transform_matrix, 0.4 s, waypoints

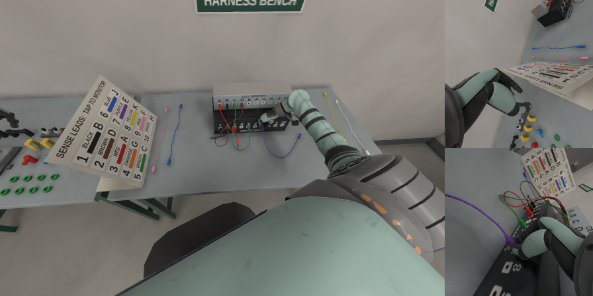R 433 -446 58, 17 -7 -98, 37 93 0, 0, tips 19 30 104, 14 47 106, 5 38 53. L 498 328 352, 17 18 -97, -72 70 0, 15, tips 13 -20 104, 13 -59 105, 5 -36 62. Base. Head -26 55. Camera 69 -29 627, 49 -26 -83, -44 -90 1
right matrix: -0.912 0.372 0.174 0.433 0.366 0.928 -0.070 -0.446 -0.188 0.000 -0.982 0.058; gripper: 0.000; thumb: 0.019 0.030 0.104; index: 0.014 0.047 0.106; middle: 0.005 0.038 0.053
left matrix: -0.675 -0.717 0.175 0.498 -0.695 0.697 0.177 0.328 -0.249 -0.002 -0.968 0.352; gripper: 0.015; thumb: 0.013 -0.020 0.104; index: 0.013 -0.059 0.105; middle: 0.005 -0.036 0.062
base: 0.000 0.000 0.000
head: -0.458 0.960

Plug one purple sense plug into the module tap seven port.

right matrix: -0.912 0.372 0.173 0.432 0.366 0.928 -0.070 -0.446 -0.186 -0.001 -0.983 0.059; thumb: 0.019 0.029 0.104; index: 0.014 0.048 0.106; middle: 0.005 0.038 0.052
left matrix: -0.675 -0.717 0.174 0.500 -0.694 0.697 0.180 0.325 -0.250 0.001 -0.968 0.352; thumb: 0.013 -0.019 0.105; index: 0.013 -0.058 0.105; middle: 0.005 -0.037 0.062
